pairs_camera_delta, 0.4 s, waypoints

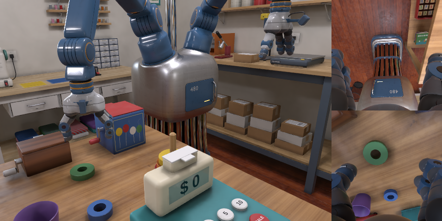R -217 59 692, 3 95 32, 98 -9 19, 88, tips 0 -55 117, 15 55 119, -15 55 119. L 354 -193 796, 3 95 32, -77 22 -60, 115, tips 0 72 116, 15 -71 117, -15 -71 117. Camera 398, -3 -95 -32

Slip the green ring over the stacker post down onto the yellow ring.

R: position x=-29 y=+60 z=-2 rotation rx=-0.5 ry=+7.0 rz=+2.6 grip=+8 thumb thumb_x=+0 thumb_y=-5 thumb_z=-2 index index_x=+0 index_y=+3 index_z=-2 middle middle_x=+0 middle_y=+3 middle_z=-2 | L: position x=+0 y=+0 z=+0
